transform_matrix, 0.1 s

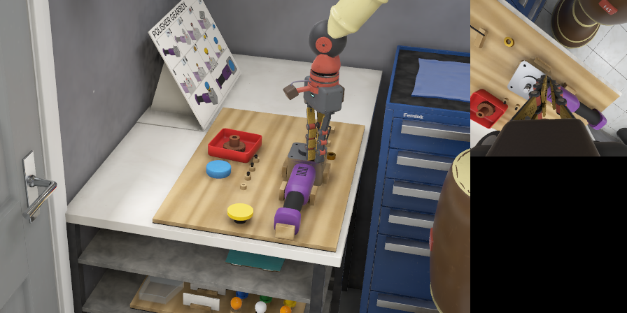R 479 -51 96, 0 0 -100, -57 82 0, 7. Base. Camera 385 1549 943, 15 -87 -48, -98 -19 2
matrix: -0.823 -0.568 0.001 0.479 -0.568 0.823 0.000 -0.051 0.000 -0.001 -1.000 0.096; gripper: 0.007
base: 0.000 0.000 0.000

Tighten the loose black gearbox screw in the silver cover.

matrix: -0.820 -0.572 0.004 0.479 -0.572 0.820 -0.001 -0.051 -0.003 -0.004 -1.000 0.095; gripper: 0.022
